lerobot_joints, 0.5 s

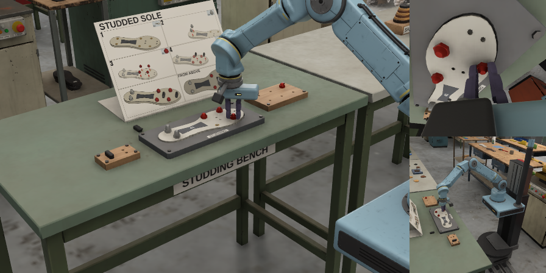R joints -1 50 14 78 -30 63 50, 667 96 917, 0 0 -100, -75 -66 0, 16. Torso joints 529. Base. Camera -480 1065 1608, 71 -54 -45, -62 -79 -3
{"j1.pos": -1.5, "j2.pos": 50.2, "j3.pos": 13.6, "j4.pos": 77.7, "j5.pos": -30.2, "j6.pos": 63.0, "j7.pos": 49.9, "grip.pos": 22, "t1.pos": 529.0, "forward.pos": 0.0, "left.pos": 0.0, "turn_left.pos": 0.0}

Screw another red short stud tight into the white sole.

{"j1.pos": -9.2, "j2.pos": 49.7, "j3.pos": -1.6, "j4.pos": 77.4, "j5.pos": -15.3, "j6.pos": 62.2, "j7.pos": 103.8, "grip.pos": 0, "t1.pos": 529.1, "forward.pos": 0.0, "left.pos": 0.1, "turn_left.pos": 0.0}
